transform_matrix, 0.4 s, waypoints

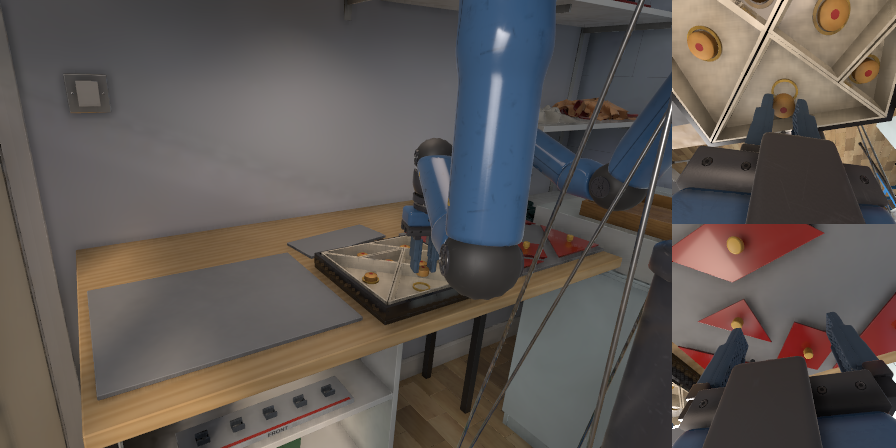R 540 -199 87, 0 0 -100, 0 -100 0, 94. L 322 144 67, 0 0 -100, -15 -99 0, 25. Base. Camera -404 554 438, 90 -27 -33, -28 -96 3
right matrix: 1.000 0.000 0.000 0.540 0.000 -1.000 0.000 -0.199 0.000 0.000 -1.000 0.087; gripper: 0.094
left matrix: 0.989 -0.148 0.004 0.322 -0.148 -0.989 -0.001 0.144 0.004 0.000 -1.000 0.067; gripper: 0.025
base: 0.000 0.000 0.000

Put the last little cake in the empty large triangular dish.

left matrix: 0.989 -0.148 0.000 0.321 -0.148 -0.989 0.001 0.142 0.000 -0.001 -1.000 0.060
